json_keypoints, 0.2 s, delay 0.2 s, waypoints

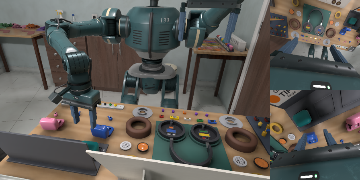R 565 -171 887, 1 0 -100, -21 -98 0, 57. L 494 175 1168, 0 0 -100, 0 -100 0, 110. Base. Camera 1017 75 1268, -87 -15 -47, -17 99 1
{"right": {"points": [564.2, -170.9, 1006.9, 573.4, -133.4, 886.9, 557.5, -208.7, 886.9]}, "left": {"points": [493.8, 174.8, 1287.7, 493.7, 109.8, 1167.7, 493.8, 239.8, 1167.7]}, "base": [0.0, 0.0, 0.000]}

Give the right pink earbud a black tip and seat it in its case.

{"right": {"points": [515.8, -194.2, 1009.6, 530.0, -159.6, 889.7, 501.9, -228.5, 889.6]}, "left": {"points": [493.9, 175.1, 1287.6, 493.9, 110.1, 1167.5, 494.0, 240.1, 1167.6]}, "base": [0.5, 0.3, 0.000]}
